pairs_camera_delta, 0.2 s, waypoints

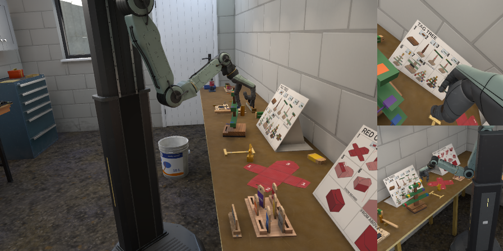R 301 -117 1460, 4 96 29, 100 -3 -4, 25, tips 19 25 149, 19 87 150, 8 52 90, -13 48 80. Base. Camera 601, -6 -95 -32

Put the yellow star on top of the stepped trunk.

position x=-4 y=+19 z=-8 rotation rx=+2.7 ry=+9.6 rz=+0.9 grip=+1 thumb thumb_x=+0 thumb_y=+0 thumb_z=+0 index index_x=-1 index_y=+0 index_z=-1 middle middle_x=+0 middle_y=+0 middle_z=+1 ring ring_x=+0 ring_y=+0 ring_z=+0 | base forward=+0 left=+0 turn_left=+0.0
